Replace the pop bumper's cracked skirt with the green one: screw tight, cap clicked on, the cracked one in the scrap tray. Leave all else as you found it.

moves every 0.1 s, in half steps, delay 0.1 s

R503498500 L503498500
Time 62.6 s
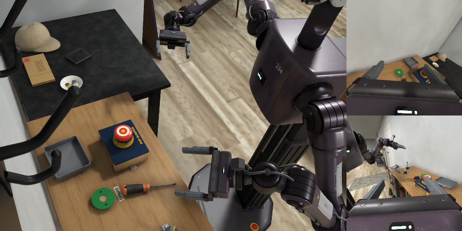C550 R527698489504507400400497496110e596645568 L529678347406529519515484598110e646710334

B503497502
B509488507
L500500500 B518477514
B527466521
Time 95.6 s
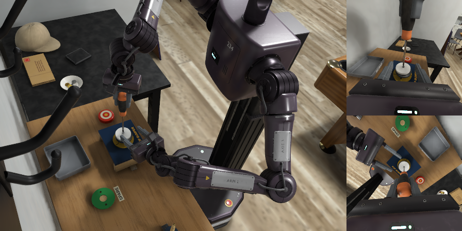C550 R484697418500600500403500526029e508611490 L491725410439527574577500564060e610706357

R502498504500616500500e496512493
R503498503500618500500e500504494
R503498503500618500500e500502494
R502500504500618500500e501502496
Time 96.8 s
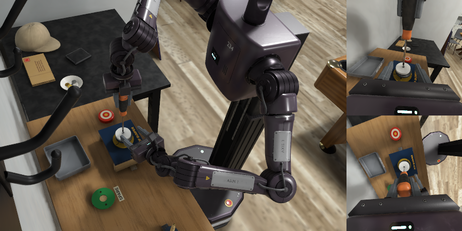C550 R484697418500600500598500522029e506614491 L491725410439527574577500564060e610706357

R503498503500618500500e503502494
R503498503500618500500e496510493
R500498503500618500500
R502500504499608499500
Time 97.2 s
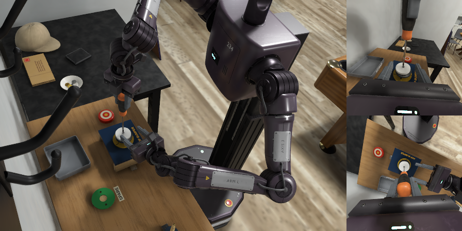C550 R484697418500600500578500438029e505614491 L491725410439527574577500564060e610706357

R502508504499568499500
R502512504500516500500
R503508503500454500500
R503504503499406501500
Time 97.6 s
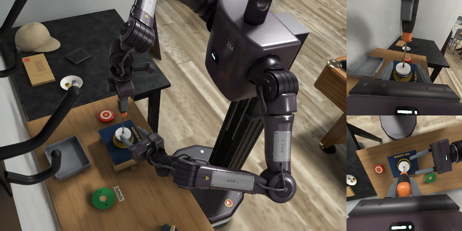C550 R484699418500600499538499408029e502619491 L491725410439527574577500564060e609706357

R503504503500384500500e518478492
R501504501500378500500
R503504503500378500500
R503504503499378501500e525474491
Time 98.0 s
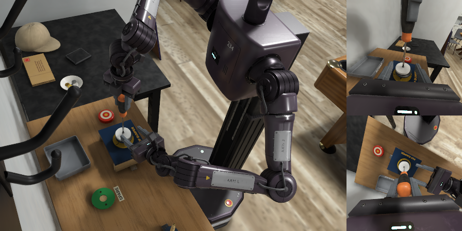C550 R484699418501600499592499461029e505614491 L491725410439527574577500564060e609706357

R503504503499378501500
R503504503499378501500
R503504503501380501500
R503504503501380501500e532478486
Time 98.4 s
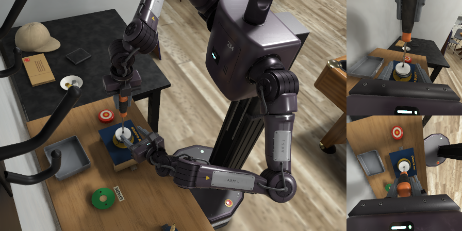C550 R484699418501600500587500548029e511608490 L491725410439527574577500564060e609706357

R502504504500380500500
R502504504499378501500
R502504504499378501500e510494493
R502504504499378501500e498504496
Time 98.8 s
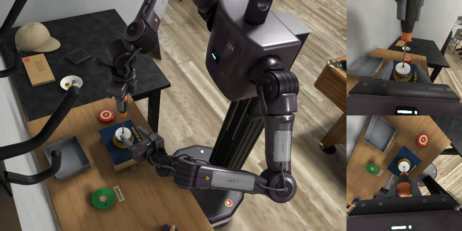C550 R484699418501600500517500599029e517603488 L491725410439527574577500564060e609706357

R500504503500380500500e496506496
R500504503500380500500e496504496
R502504504499380501500e497502497
R502504504499378501500e499504499
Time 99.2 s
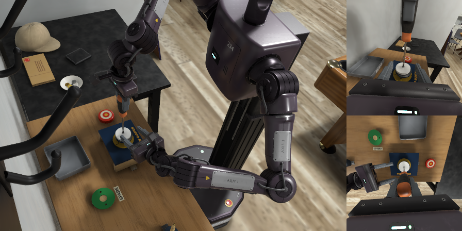C550 R484699418500600501434500575029e518603487 L491725410439527574577500564060e609706357

R502504504499378501500e497504497
R500504503500380500500e496504499
R500504503500380500500e497504497
R500504503500380500500e500502497
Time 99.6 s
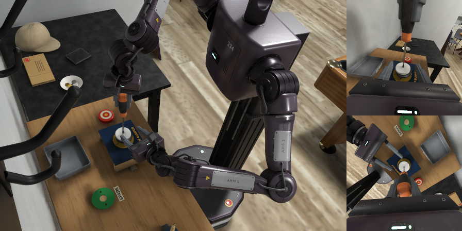C550 R484699418500600500400500494029e518603488 L491725410439527574577500564060e609706357

R503504503499380501500e499502499
R503504503499378501500e499504499
R502504504500378500500e499504499
R500504503500380500500
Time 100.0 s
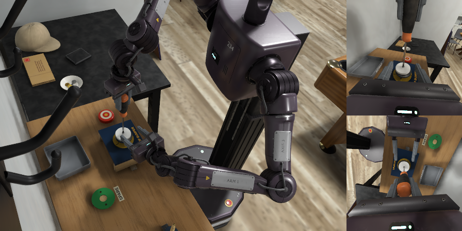C550 R484699418499600500442500418029e518603488 L491725410439527574577500564060e609706357

R500504503500380500500
R503504503500388500500
R503504503499428501500
hold
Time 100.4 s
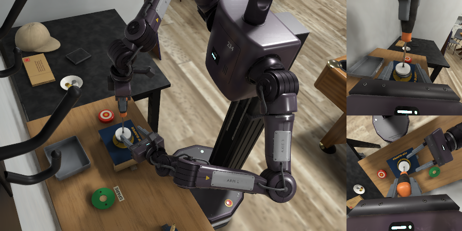C550 R484699418500600500525500403029e522600486 L491725410439527574577500564060e609706357

R503504503500494500500
hold
R502504504
R502502504
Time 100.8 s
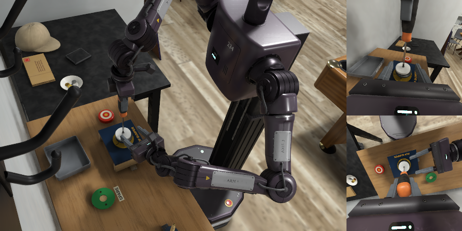C550 R484699418500600500536500407029e524600486 L491725410439527574577500564060e609706357

R502496504500506500500
R502488504500522500500
R502488504500560500500
R502492504500596500500
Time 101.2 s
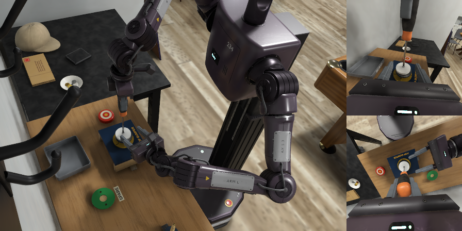C550 R484697418500600500523500403029e523600486 L491725410439527574577500564060e609706357

R502498504500612500500
R502498504500616500500
R503498503499618501500
R503498503499616501500
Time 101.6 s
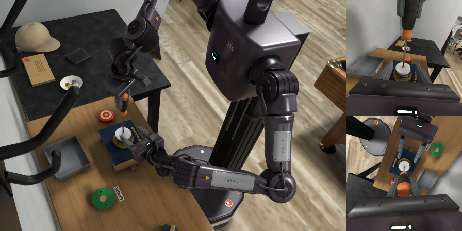C550 R484697418500600500442500418029e518603488 L491725410439527574577500564060e609706357

R502498504499616499500
R500498503499618499500
R502500504500618500500
R503500503500616500500
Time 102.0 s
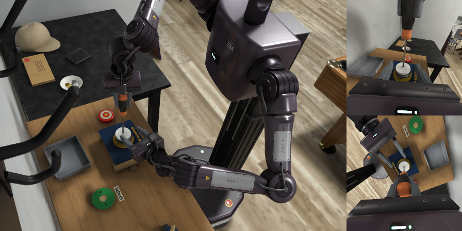C550 R484697418500600500400500494029e511608490 L491725410439527574577500564060e609706357

R503500503500616500500
R502498504500616500500e487520493
R502498504500616500500e497506494
R503498503500618500500e500504494
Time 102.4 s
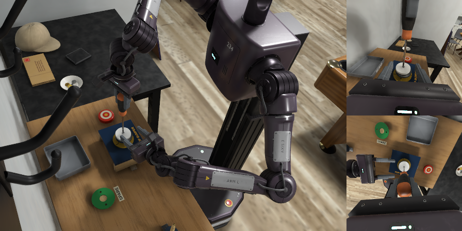C550 R484697418500600500432500573029e506613490 L491725410439527574577500564060e610706357

R503498503499618499500e500504494
R502498504499616499500e501502496
R502498504500616500500e501502496
R501498501500618500500e497506494
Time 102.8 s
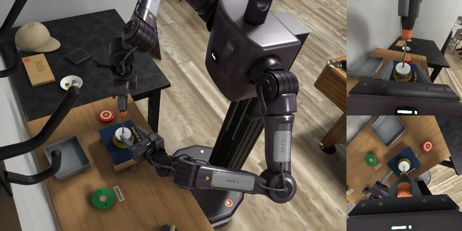C550 R484697418501600500513500599029e506613491 L491725410439527574577500564060e610706357

R501498501500618500500e498504496
R502500504500618500500e501502496
R503500506500618500500e501502496
R502498504499616499500e501500496
